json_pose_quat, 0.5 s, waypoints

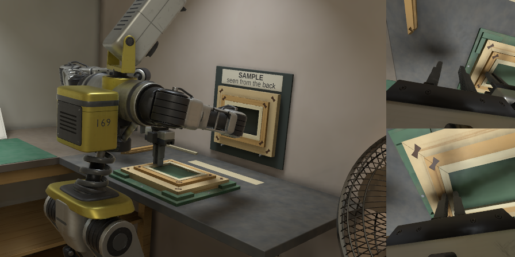R 283 91 916, 0 0 -100, 1 -100 0, 14. L 322 264 1002, 0 0 -100, 1 -100 0, 40. Base. Camera -720 -1091 1339, 69 70 -19, 72 -69 7
{"right": {"position": [0.283, 0.091, 0.916], "rotation": [0.001, 1.000, 0.007, -0.001], "gripper": 0.014}, "left": {"position": [0.322, 0.264, 1.002], "rotation": [0.000, -1.000, -0.005, -0.002], "gripper": 0.040}, "base": [0.000, 0.000, 0.000]}

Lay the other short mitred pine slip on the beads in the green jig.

{"right": {"position": [0.283, 0.091, 0.920], "gripper": 0.026}, "left": {"rotation": [0.001, -1.000, -0.005, -0.002]}}
